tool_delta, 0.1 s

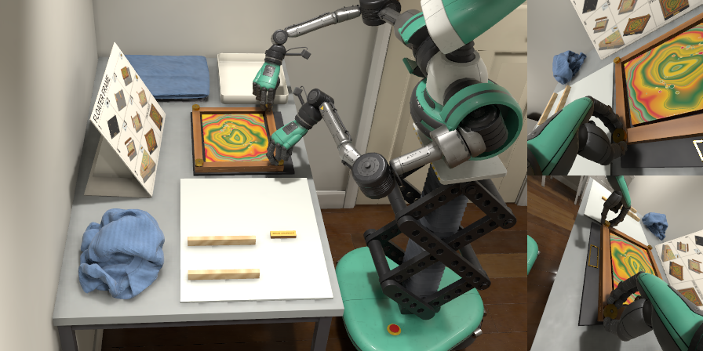R 104 1250 1915, 1 100 0, -34 0 -94, 21, tips 15 26 125, 24 62 126, 6 62 126, -10 40 66, -21 39 60. L 135 1250 1624, -1 100 1, 90 0 44, 20, tips 16 -27 125, 24 -62 126, 6 -63 126, -10 -40 66, -22 -39 60. Base. Camera 1300, 4 63 78, 100 -7 0

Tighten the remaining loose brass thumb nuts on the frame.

R500499500501500541491t501510498i499495498m500498499r500500499l500500499 L500501500500500538484t500489498i499503499m500502499r500500499l500500500
